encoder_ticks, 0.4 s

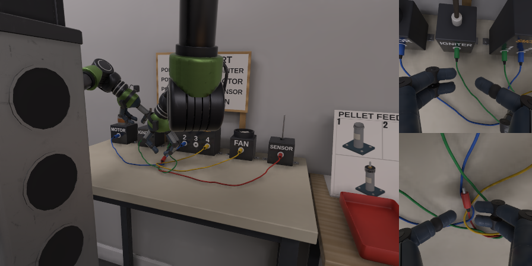R joints -30 3 94 35 -75 110, 441 55 39, 10 1 -100, 10 -100 0, 24, tips 0 -21 129, 12 20 131, -12 20 131. L joints 10 -7 114 46 -86 73, 519 200 126, 52 -3 -86, -3 -100 2, 26, tips 0 22 130, 12 -21 131, -12 -21 130. Torso joints 691. Base. Camera -303 -366 312, 91 34 -22, 35 -93 2
1702,2078,3116,2445,1190,3300,24,0,-21,129,12,20,131,-12,20,131,2158,1965,3343,2572,1069,2877,26,0,22,130,12,-21,131,-12,-21,130,691,0,0,2048

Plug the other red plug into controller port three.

1694,2054,3130,2434,1245,3287,24,0,-22,130,12,21,131,-12,21,131,2158,1965,3343,2572,1069,2877,26,0,22,130,12,-21,131,-12,-21,130,691,0,0,2048
